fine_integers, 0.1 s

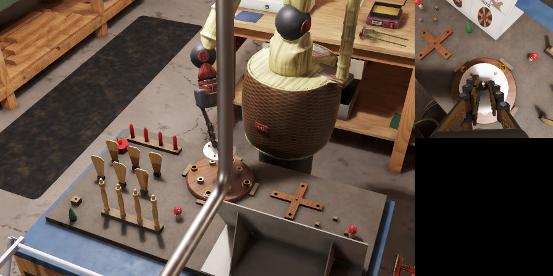R 528 59 191, 22 39 -89, 88 -48 1, 16. Base. Camera 1538 907 1245, -59 -52 -62, -65 76 -3
52765,5916,19105,-24516,-14562,-5914,1627,0,0,0

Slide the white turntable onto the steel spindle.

52645,5894,14459,-24564,-14569,-5977,1,6,23,1
